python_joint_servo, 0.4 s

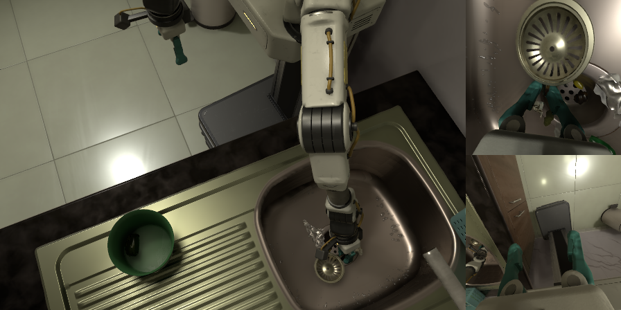R joints -33 19 9 117 -4 45 44, 335 60 1065, 0 0 -100, 0 -100 0, 72. L joints 57 101 -20 74 -7 -20 -44, 145 608 671, 3 49 -87, -4 -87 -49, 6. Torso joints 763. Camera 494 602 1780, -19 -33 -92, -87 49 1
right.servo_j([-0.571, 0.327, 0.158, 2.042, -0.072, 0.777, 0.771])
right.gripper.move(0.072)
left.servo_j([0.999, 1.758, -0.357, 1.299, -0.127, -0.352, -0.774])
left.gripper.move(0.006)
torso.move(0.763)

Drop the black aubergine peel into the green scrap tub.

right.servo_j([-0.571, 0.327, 0.158, 2.041, -0.073, 0.779, 0.772])
left.servo_j([1.347, 1.677, -0.013, 1.152, -0.546, 0.070, -0.853])
left.gripper.move(0.008)
